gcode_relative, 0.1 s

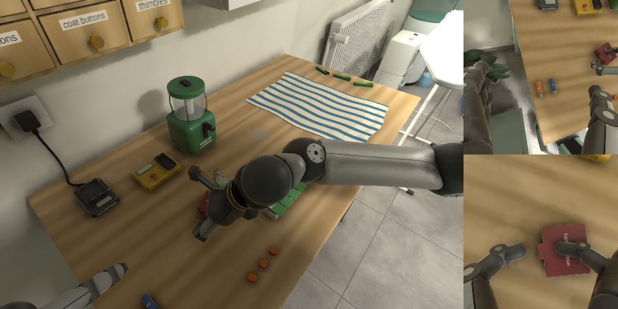R 600 41 22, 54 12 -83, 35 -93 9, 35, tips 0 -27 129, 23 103 129, 0 25 130, -23 103 129. L 557 307 176, 46 -31 -83, -30 -94 19, 126, tips 0 76 145, 23 -74 147, 0 -74 147, -23 -74 147. Camera 348 226 511, 48 -53 -70, -74 -67 0

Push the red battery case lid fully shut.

T1 G91 G1 X0.4 Y0.0 Z9.4 A0.0 B0.0 C0.0 S37.3
T1 M100 (thumb) 0.0 -2.1 -0.1
T1 M100 (middle) 0.0 2.2 1.4
